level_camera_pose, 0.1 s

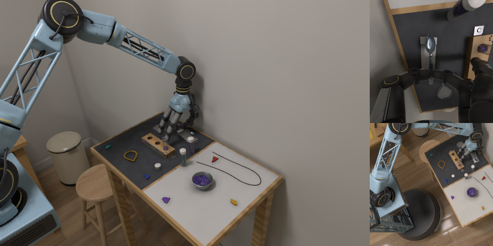R -46 722 1045, -6 100 -4, -83 -7 -55, 0, tips 0 -12 158, 30 101 174, 0 9 160, -30 101 174. Base. Camera 766, -3 55 83, 100 5 0
R489680511494600496417493445000t500500500i500500500m500500500r500500500 B500500500

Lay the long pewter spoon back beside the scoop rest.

R489684511494600496417493445000t500502498i500507495m500497499r500507495
